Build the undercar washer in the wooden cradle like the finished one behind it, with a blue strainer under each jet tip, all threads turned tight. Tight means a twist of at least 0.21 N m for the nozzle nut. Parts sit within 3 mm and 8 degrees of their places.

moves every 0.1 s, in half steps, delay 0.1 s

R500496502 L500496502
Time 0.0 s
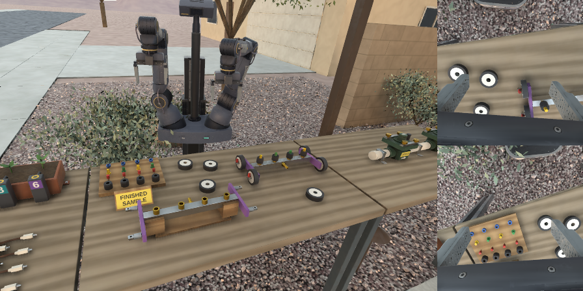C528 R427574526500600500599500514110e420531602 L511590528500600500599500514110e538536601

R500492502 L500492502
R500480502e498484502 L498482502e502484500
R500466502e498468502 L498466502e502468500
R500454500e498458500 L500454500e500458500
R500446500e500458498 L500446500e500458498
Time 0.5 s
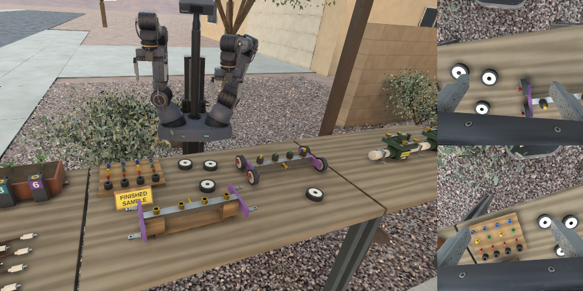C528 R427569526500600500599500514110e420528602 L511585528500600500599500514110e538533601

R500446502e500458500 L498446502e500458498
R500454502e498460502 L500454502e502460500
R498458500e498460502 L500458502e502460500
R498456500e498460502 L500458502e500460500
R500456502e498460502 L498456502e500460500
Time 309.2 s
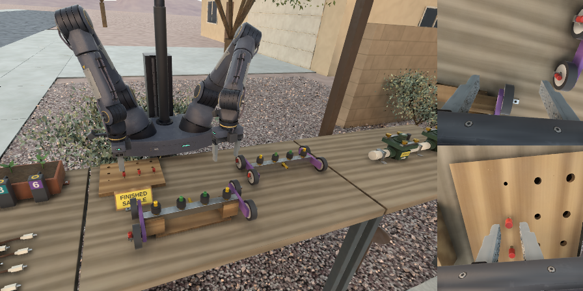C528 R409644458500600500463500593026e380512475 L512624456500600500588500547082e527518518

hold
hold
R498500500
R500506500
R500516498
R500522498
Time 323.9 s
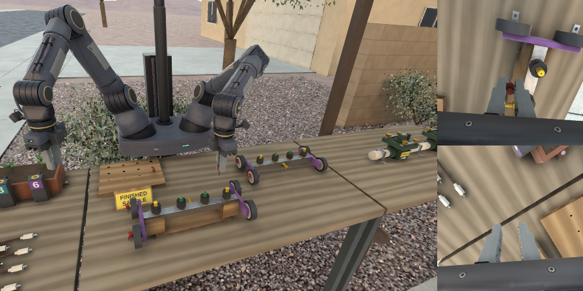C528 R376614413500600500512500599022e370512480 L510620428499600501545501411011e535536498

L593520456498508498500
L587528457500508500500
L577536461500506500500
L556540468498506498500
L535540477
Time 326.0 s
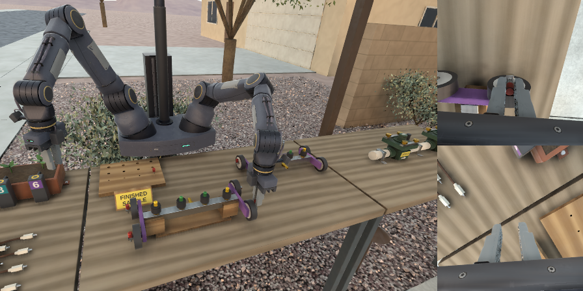C528 R376614413500600500512500599022e370512480 L539640411500600500536500407011e540558488

L500508502
L500508502
L500508502
L500508502
L500506502
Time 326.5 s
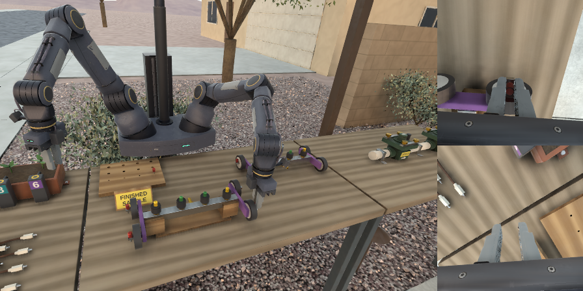C528 R376614413500600500512500599022e370512480 L539643411500600500536500407011e541560487

L500502502
hold
hold
hold
L500498502500500500511
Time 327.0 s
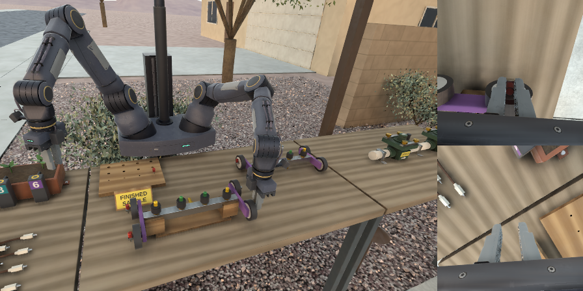C528 R376614413500600500512500599022e370512480 L539644411500600500536500407011e541560487

hold
hold
hold
hold
hold
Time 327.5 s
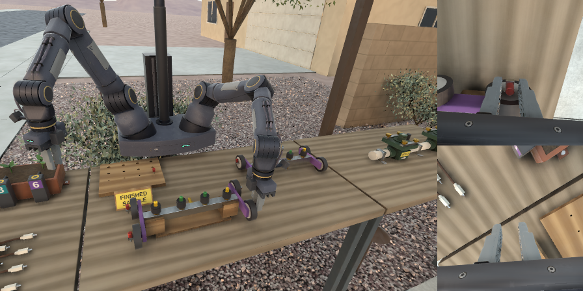C528 R376614413500600500512500599022e370512480 L539644411500600500536500407022e541561487

L500492502
L499482504
L491468507500500500504
L480452513
L463446523
L443448537e501462522
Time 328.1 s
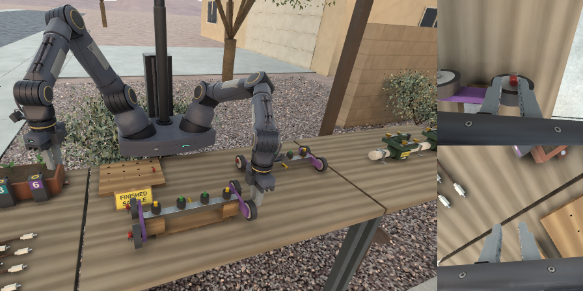C528 R376614413500600500512500599022e370512480 L537638413500600500536500407022e540556489

L426458545
L418468550
L414476551
L413480553
L411484553
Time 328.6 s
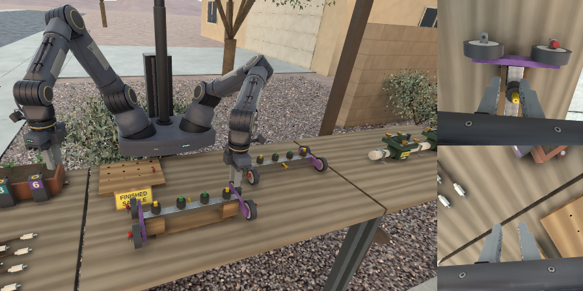C528 R376614413500600500512500599022e370512480 L517629424500600500536500407026e538542496

L413488553
L413492553e484484498
L413494553
L411496553
L413500553
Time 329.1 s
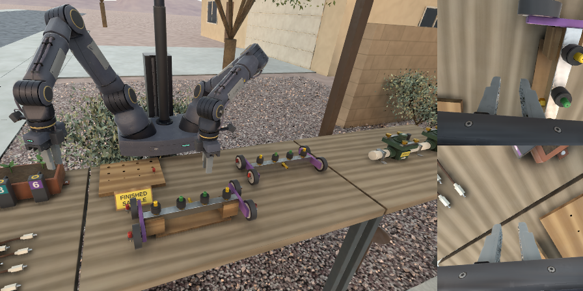C528 R376614413500600500512500599022e370512480 L493626438500600500536500407026e532533499

L413502553
L413504555
L413506553
L414510551
L415516553e452510464
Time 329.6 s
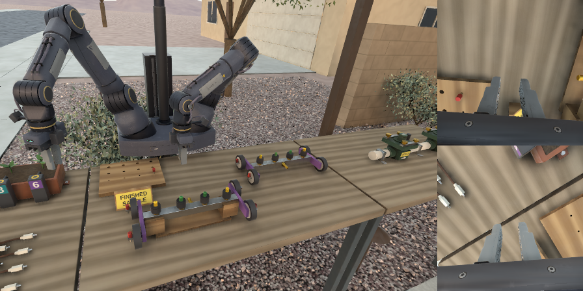C528 R376614413500600500512500599022e370512480 L468628452500600500536500407026e521529496

L417520552
L418526550
L426532545
L443536537
L460538528
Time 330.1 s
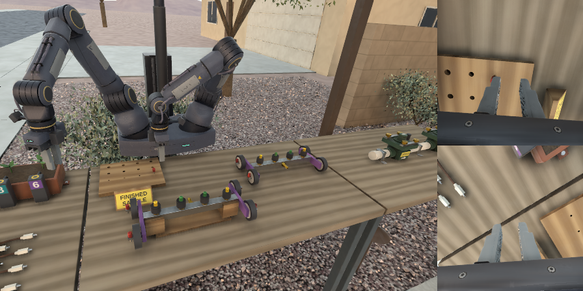C528 R376614413500600500512500599022e370512480 L446635466500600500536500407026e506530488

L474532518
L487522510
L495512505
hold
hold
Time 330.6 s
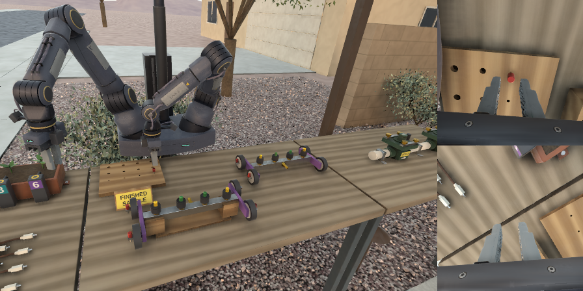C528 R376614413500600500512500599022e370512480 L439644470500600500536500407026e498533484

hold
hold
L502502502
L502510502
L502520502
L502526500
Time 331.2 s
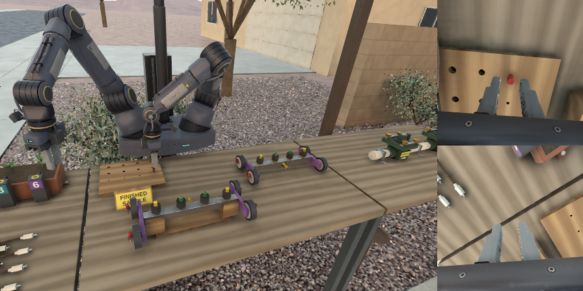C528 R376614413500600500512500599022e370512480 L439646470500600500536500407026e497534483

L500524500
L500522502
L500514502
L502506502
hold
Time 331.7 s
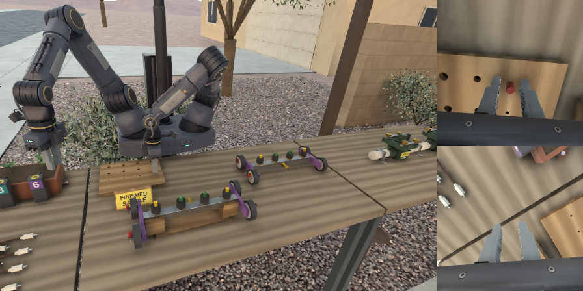C528 R376614413500600500512500599022e370512480 L439652469500600500536500407026e495537480

hold
L500496502500498500493
hold
hold
hold
L502496502500500500493
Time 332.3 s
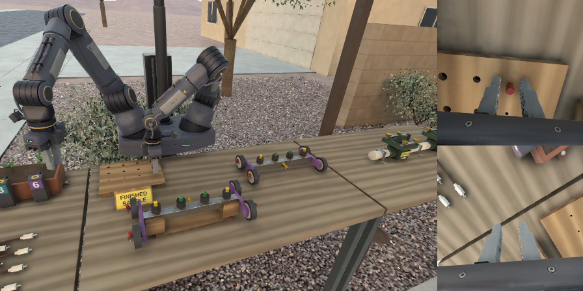C528 R376614413500600500512500599022e370512480 L439652469500600500537500407022e494537480

L502496502500500500493
L500498502500500500494
L500498502500500500496
hold
L500498502500500502496
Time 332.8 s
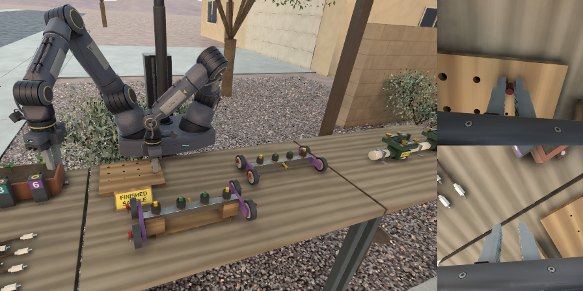C528 R376614413500600500512500599022e370512480 L439652469500600500537500407011e494537480

L500496502500500502504
L500490502
L500478502
L504460501e513494506
L510442499e524486515
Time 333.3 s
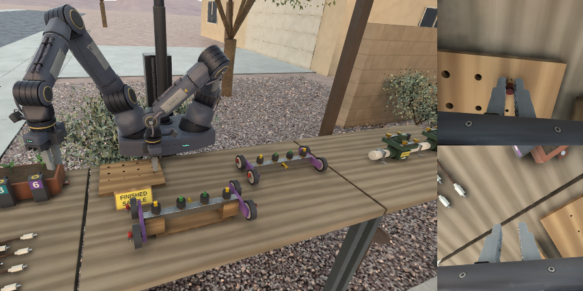C528 R376614413500600500512500599022e370512480 L439650469500600501537501407011e496536481

L525428494e538478525
L541420490e549472533
L559424486e560474540
L574434481e565482541
L586446478e565488541
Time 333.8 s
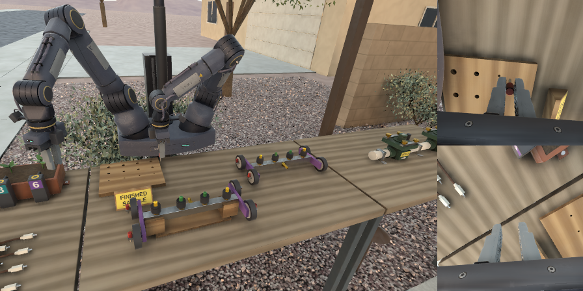C528 R376614413500600500512500599022e370512480 L450631466499600500537501407011e509528491

L593454474e563492542
L595464474e556498538
L599472474e554502537
L601478473e549506533
L599484472
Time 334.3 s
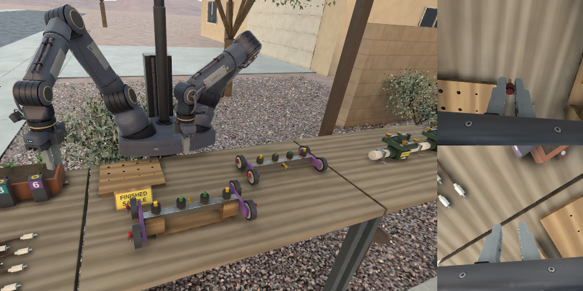C528 R376614413500600500512500599022e370512480 L475621459499600501537501407011e526524505

L601490471498500498500
L599494472
L601500469
L599506470
L599514470
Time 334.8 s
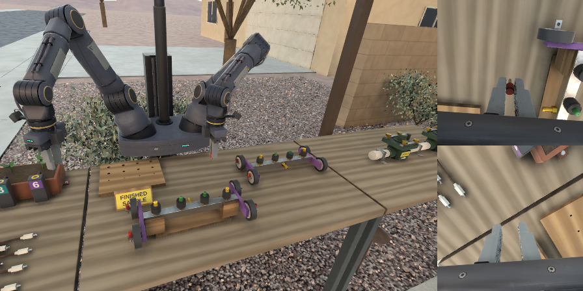C528 R376614413500600500512500599022e370512480 L503620450499600500537500407011e536526513

L595520470
L585528472
L573538471e533548475
L551544476
L528542484
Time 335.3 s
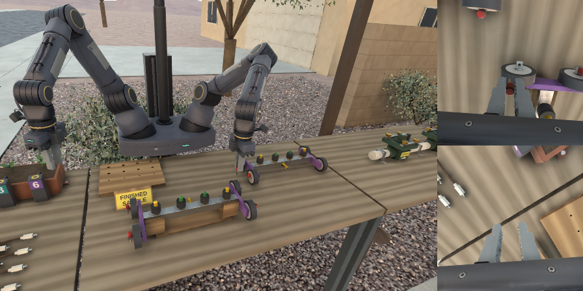C528 R376614413500600500512500599022e370512480 L526629442499600500537500407011e544534511

L511530492
L504518497
L500506500
L500500500
hold
